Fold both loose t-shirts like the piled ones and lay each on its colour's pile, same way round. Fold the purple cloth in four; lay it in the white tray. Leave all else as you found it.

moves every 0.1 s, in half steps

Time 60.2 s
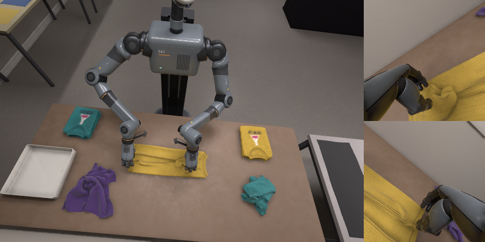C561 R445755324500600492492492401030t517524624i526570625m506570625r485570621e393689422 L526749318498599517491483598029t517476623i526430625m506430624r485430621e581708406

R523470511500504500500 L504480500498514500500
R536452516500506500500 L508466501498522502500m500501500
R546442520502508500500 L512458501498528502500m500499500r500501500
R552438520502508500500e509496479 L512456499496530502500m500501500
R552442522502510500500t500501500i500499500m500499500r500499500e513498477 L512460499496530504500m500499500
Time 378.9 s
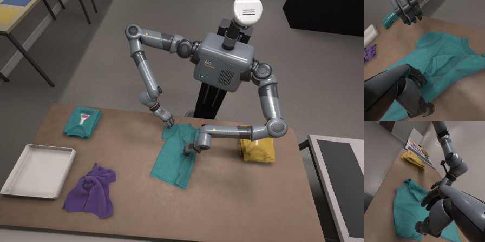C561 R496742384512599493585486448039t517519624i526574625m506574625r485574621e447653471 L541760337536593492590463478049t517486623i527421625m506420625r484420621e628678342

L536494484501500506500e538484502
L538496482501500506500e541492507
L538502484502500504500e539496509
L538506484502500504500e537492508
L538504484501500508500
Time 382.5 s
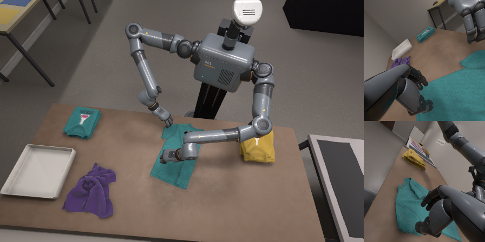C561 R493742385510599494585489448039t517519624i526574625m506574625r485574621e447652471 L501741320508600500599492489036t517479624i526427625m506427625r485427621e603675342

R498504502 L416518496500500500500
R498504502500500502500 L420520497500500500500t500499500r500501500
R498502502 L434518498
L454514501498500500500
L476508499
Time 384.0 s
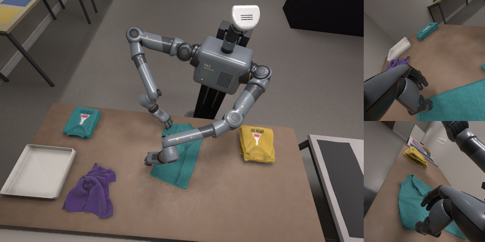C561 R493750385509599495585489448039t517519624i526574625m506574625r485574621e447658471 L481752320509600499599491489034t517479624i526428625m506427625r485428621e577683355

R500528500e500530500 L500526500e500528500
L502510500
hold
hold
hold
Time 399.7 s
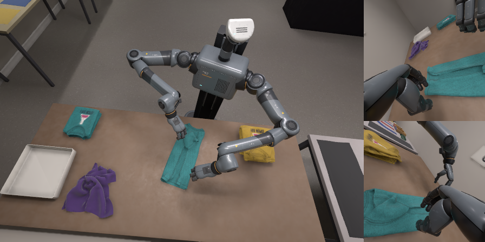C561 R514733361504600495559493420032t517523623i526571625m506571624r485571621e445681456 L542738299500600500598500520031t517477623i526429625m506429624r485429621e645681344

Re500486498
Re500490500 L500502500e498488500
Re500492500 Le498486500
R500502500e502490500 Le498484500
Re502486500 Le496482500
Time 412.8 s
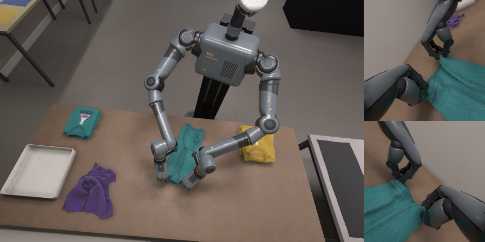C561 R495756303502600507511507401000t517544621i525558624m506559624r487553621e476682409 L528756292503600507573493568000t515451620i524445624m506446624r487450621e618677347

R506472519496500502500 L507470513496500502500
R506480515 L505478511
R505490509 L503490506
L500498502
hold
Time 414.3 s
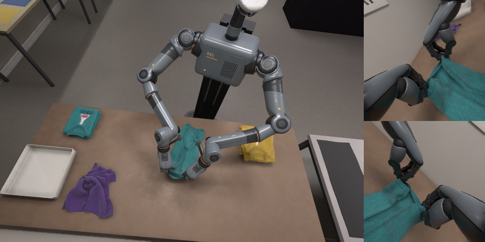C561 R499744314500600500511500401000t517544621i525558624m506559625r487553621e466681421 L531744302500600500574500568000t515451620i524445624m506446624r487450621e631675347

R512472536496500502500 L514470536494500501500
R514474536494500501500 L514472536494500501500e532490504
R514478538494500501500 L514476538496500502500
R515480540496500502500 L513478540496500502500
R515480542496500502500 L515478542496500502500t505483491
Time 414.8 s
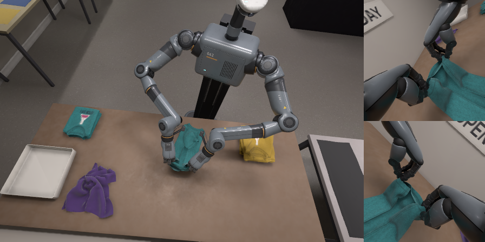C561 R502737324498600495511495401000t517544621i525558624m506559625r487553621e461682430 L535737312498600495574505568000t515451620i524445624m506446624r487450621e640674349

R515480544494500501500 L517480542494500501500
R517482546496500502500e484494534 L517480544494500503500
R517484546496498504500 L517484546496500504500
R517486544496498504500 L517486544496500502500
R517492546496500502500 L517490544494500501500
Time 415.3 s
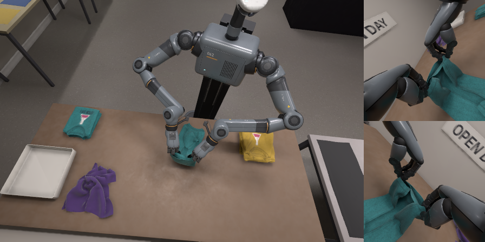C561 R507732336496599489511490401000t517544621i525558624m506559625r487553621e457681440 L539732323496599489573510567000t515451620i524445624m506446624r487450621e648675353

R517494544494500501500 L517494544494500501500
R517498544494500501500 L517498544496500502500e519502512
R519502546496500502500 L517500544496500502500
R517506546496500502500 L517504546496500502500
R517508546496500504500 L517506546494500501500
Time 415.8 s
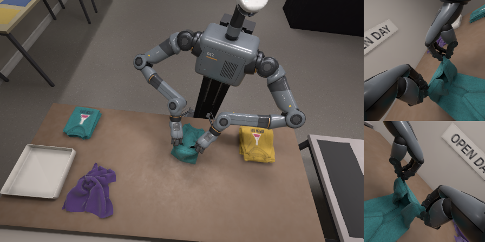C561 R511732348494599484511485402000t517544621i525558624m506559625r487553621e456684450 L544732336494599484573515566000t515451620i524445624m506446624r487450621e654677357

R519510546496500504500 L517508546494500501500
R519510546496500502500 L517510546496500502500
R517512546496500502500e502504538 L519512546496500502500
R517514546496500502500e502504536 L517512544494500501500
R517516544496498502500 L515514542494500501500
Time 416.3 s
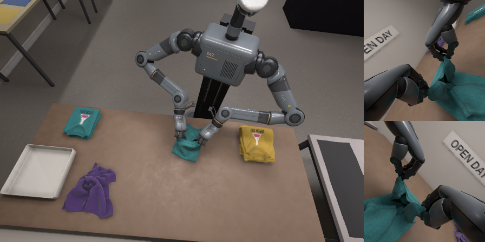C561 R516735360492598480512481403000t517544621i525558624m506559625r487553621e457686461 L549735348492597479573520565000t515451620i524445624m506446624r487450621e659681363

R515516542496498502500 L515516540496498502500
R513516540496500502500 L513516540496500502500e510512519
R515522540496500502500 L513520540496500502500e510512519
R515526540496500502500 L514524536e510514521
R513530540496500502500 L514530536498500502500e509516523
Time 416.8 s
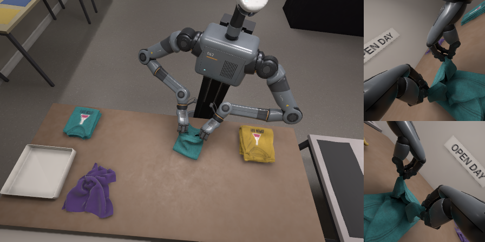C561 R520740371491596475512477404000t517544621i525558624m506559625r487553621e460689471 L552741358491597475573523565000t515451620i524445624m506446624r487450621e662685369

R514532538496500502500 L514532536496500502500e507518523
R514534536496500502500 L512534536496498502500e505520525
R512536536 L512536534496500502500e505518525
R512536534498500502500 L512534534498500502500e505516523
R512536532496498502500 L512534534498500502500e503516523
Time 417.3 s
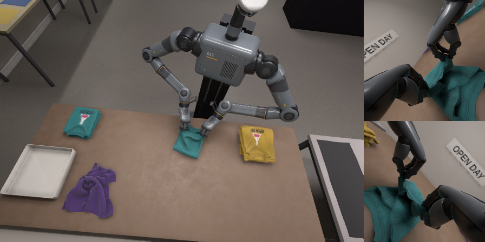C561 R524750380489595472512473404000t517544621i525558625m506559625r487553621e465691480 L556750368489595472572527564000t515451620i524445624m506447624r487450621e664690375

R512532532 L512532532496498502500e501516524
R510534531498496502500 L512536534496494502500e499520526
R511534529496494502500 L512534534496494502500
R509534525496494500500 L510532531498494500500
R508526519498496500500 L509526525498494500500
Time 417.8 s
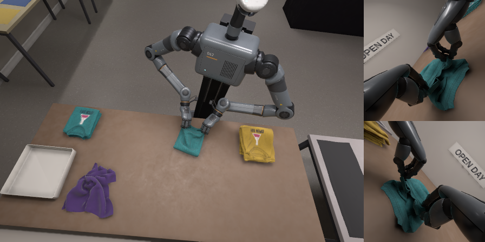C561 R526758387490594469516470406000t517544621i525558625m506559625r487553621e468692486 L559758376490594468570530565000t515451620i524445624m506447624r487450621e664695382

R504520515498496502500 L508520517
L505512509
R500504502
hold
hold
R503502506 L502502504
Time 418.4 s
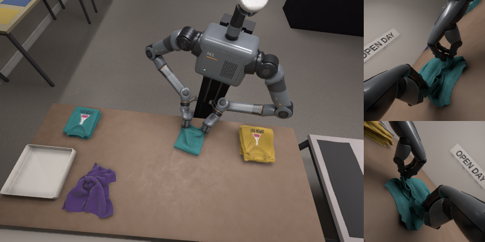C561 R527760389489594467518470406000t517544621i525558625m506559625r487553621e469692488 L560761378490594468569530566000t515451620i524445624m506447624r487450621e664696384

R505504513 L505504511
R506506517500502500500 L506506515500502500500
R506506519t502516493i499485495m500492497 L508506515
R506504515504502498500t502511496i499488496m500493498 L509504511502502500500t504490496i499511496m500504498r500498500
R503502510506502497500t501509496i499489496m500494497 L505502507506502499500t502503501i500503498m500499499r499494500
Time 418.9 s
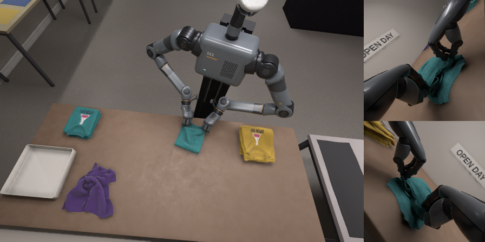C561 R529762393490595469516471406000t517544621i524558625m506559625r487553621e470692490 L562762382490594469570529565000t515451620i524445624m506447624r487449621e665696386

R500500504508502497500t501505498i499493497m500495498r500502500e491496491 L504500504508500497500t501514503i500496500m500494500r499493500
R498500504510500497500t500497501i500498499m500499499r500505500 L502500502510500497500t502514504i500497500m500496500r499494500
R498498502512500497500t500488503i500505500m500504500r499507500 L502500502512500497500t502521504i501491501m500493501r499491500
R500498504513500495500t500489503i500504501m500502500r499507500 L502498502513500495500t501510502i500496501m500497501r500495500
R502498502513500495500t500487501i501508500m500507500r499509500 L502498504513500495500t500508500i501493500m500493500r499493500
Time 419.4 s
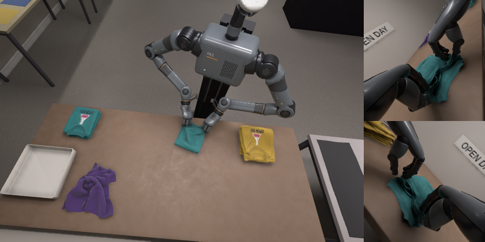C561 R529762394493598479515480403011t517533624i525561625m506561625r486560621e468690488 L563762383493598479571520568015t517470624i525438625m506439625r486438621e666695385

R502498504513500495500t500496500i500502500m500502500r500503500 L502498504513500495500t499500500i500498500m500497500r500498500
R502498504515500496500t500494500i501506500m500506500r499506500 L502498504513502495500t500504500i501494500m500493500r499494500e500492486
R502498504515500496500t500498500i500502500m500502500r500502500 L502498504515502496500t500501500i500498500m500498500r500497500
R504498504515500496500t500494500i501506500m500506500r499506500 L501498506517500496500t500505500i500495500m500495500r499494500
R503500506515500496500t500498500i500502500m500502500r500502500 L501500508517500496500t500502500i500499500m500499500r500498500
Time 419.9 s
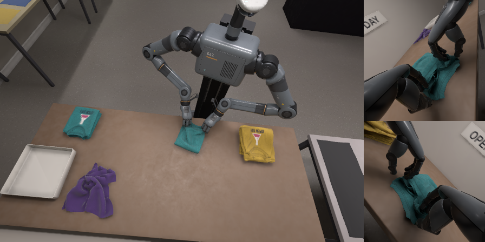C561 R530761396498600492515493401026t517526624i525568625m506568625r486568621e465689484 L563762384497600493571507570026t517474624i525432625m506432625r485431621e666693382

R505500511517500496500t500495500i500505500m500504500r500505500 L503500512515500494500t500505500i500496500m500496500r500496500
R507498513517500496500t500498500i500502500m500502500r500502500 L504500515515500494500t500502500i500499500m500498500r500499500
R510498515515500496500t500497500i500503500m500503500r500503500 L504498519515500496500t500503500i500497500m500496500r500497500
R510500517513500495500t500498500r500502500 L504498521512500497500m500498500r500499500
R512500521511500495500t500498500i500502500m500502500r500502500 L505498523510500497500t500502500i500498500m500498500r500498500
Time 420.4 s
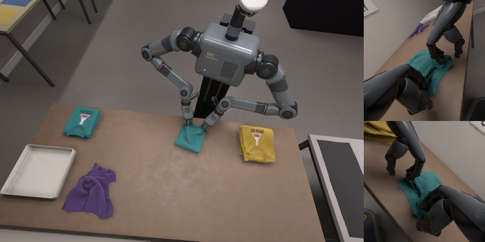C561 R532761400502600506515505401033t517522623i526572625m506572625r485572621e464689481 L565762389502600505571495570033t517478624i526428625m506428625r485428621e666692381

R511498523508500497500t500498500 L507498523508500497500t500502500i500498500
R510498519506500499500r500501500 L506498521506500497500i500499500
R506498515m500501500 L504498515i500499500m500499500r500499500
R503494510 L505494509
R501488508t500499500i500501500r500501500 L505488507
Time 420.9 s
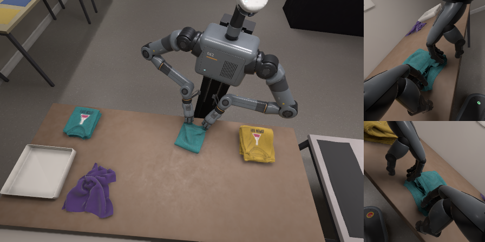C561 R534760405503600509515509401036t517521623i526573625m506573625r485573621e464688483 L566761394503600509571491570036t517480624i526427625m506427625r485427621e667692383

R501480508 L505480507498500502500
R499476506498500500500 L505476505t500501500r500499500e507490495
R499474506498500502500 L506474503498500500500
R500470504498500502500 L504472500498500500500
R500474502 L502474502
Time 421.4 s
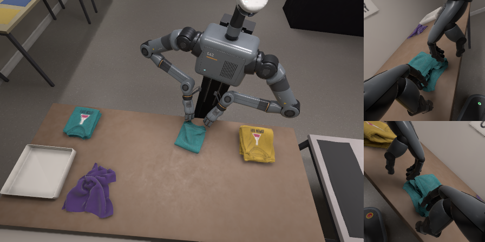C561 R534753406502600507515507401037t517520623i526574625m506574625r485574621e462685485 L567754395502600507571493570037t517480624i526427625m506426625r485426621e669690382

R500480502498500500500 L502480502498500500500
L502490500
hold
hold
R498498496500502500500t500498500i500501500m500502500r500501500 L496500496500502502500t500501500i500498500m500498500r500499500
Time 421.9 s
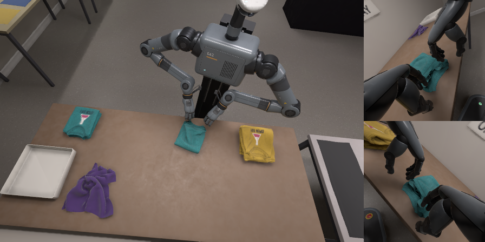C561 R534752406502600507515506401037t517520623i526574625m506574625r485574621e462684486 L568752395502600507571494570037t517480624i526427625m506426625r485426621e670690382

R497498494498504502500t500497500i500502500m500503500r500502500 L493498491498504502500t500502500r500498500
R497498490496506502500t500497500i500503500m500503500r500503500 L488498484496506502500t500503500i500497500m500497500r500497500
R495500487496506502500e502504496 L486498482496506502500r500498500
R495500487496506502500t500497500i500504500m500503500r500504500e503506494 L486498480494506501500t500504500i500496500m500496500r500497500
R496500485494506503500i500502500m500502500r500502500e504510496 L484500480494506501500t500502500i500498500m500498500r500499500
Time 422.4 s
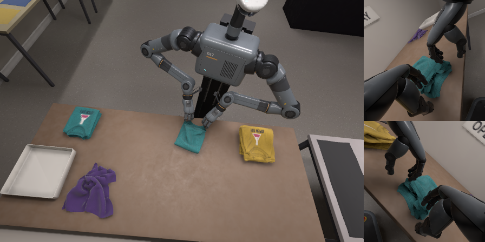C561 R532751403501600503509503400046t517516623i526578625m506578625r485578621e463685485 L564751390501600502575498566046t516484624i526422625m506422625r485422621e668689380

R496500483494506503500t500496500i500504500m500504500r500504500e508512499 L486500482496506502500t500504500i500496500m500496500r500496500
R498500484494506501500t500498500i500502500m500502500r500502500e508512499 L488500484496506504500t500502500i500498500m500499500r500498500
R498504482494504503500t500495500i500505500m500505500r500505500 L486504484492504503500t500506500i500495500m500495500r499494500
R498508480492502503500t500498500i500502500m500502500r500502500 L486510484492502503500t500502500i500498500m500498500r500498500
R498512480492500503500t500494500i501506500m500506500r499506500 L486516484492500503500t500506500i501494500m500494500r499494500
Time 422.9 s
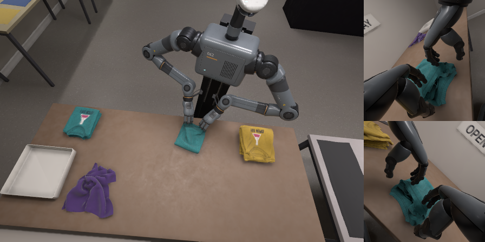C561 R532752398498600496505496400055t517511623i527583625m506583625r484583621e465689484 L560753385499600496577503563055t516489624i527417625m506417625r484417621e666691378

R498518484492500503500t500498500i500502500m500502500r500502500 L489520487491500505500t500502500i500498500m500498500r500498500
R499520488492500503500t500495500i500504500m500505500r500504500 L493520491494500503500t500505500i500496500m500495500r500495500
R499520494494500503500m500503500r500503500 L497522494494500503500i500497500
R498522496496500502500 L498524496e494504501
R498524498496498502500i500501500r500501500 L498526498496498502500
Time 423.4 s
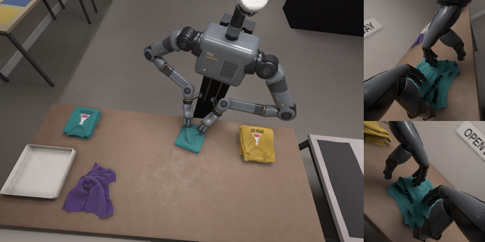C561 R531758395496599491506491401065t516506624i527587625m506588625r484588621e467692484 L559759383496599490577509563066t516494624i527412625m506412625r484412621e664693379

R500526498 L498526498496500502500
R500526500498500500500 L500526500498500502500
R500524500 L500524500
R500524500 L500524500
R500520500 L500520500
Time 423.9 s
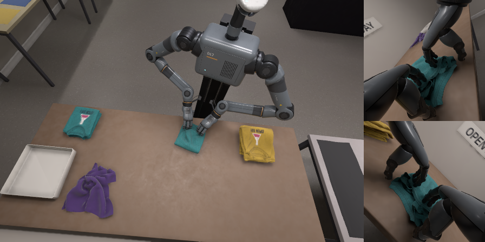C561 R531765395495599489506490401066t516506624i527588625m506588625r484588621e469694484 L559766383495599489577511563066t516494624i527412625m506412625r484412621e663695381

R498514500 L500514500
R498508500 L500508500
hold
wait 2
Rt500502500i500498500m500497500r500498500 L498502498t501498500i500502500m500502500r500502500
R498504500t501505500m500499500r501494500 L498504498t501496500m500501500r501506500
